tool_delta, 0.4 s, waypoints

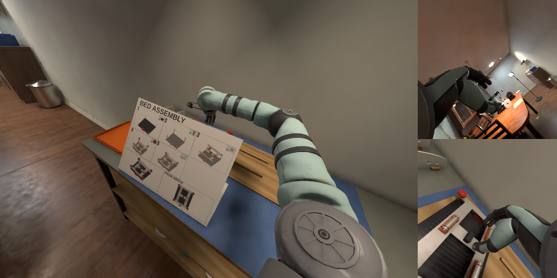R 52 374 622, 0 100 0, 42 0 91, 47, tips 13 9 105, 20 69 105, 5 69 105. L -599 40 -1, -69 57 44, 48 82 -31, 43, tips 13 -11 104, 20 -67 106, 5 -67 105. Base. Head -42 28. Camera 492, 8 60 80, 99 -14 0

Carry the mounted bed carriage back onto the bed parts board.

R485499494500500496517t500489500i500511500m500511500 L500500500499502500499t500500500 B500500500 E502500
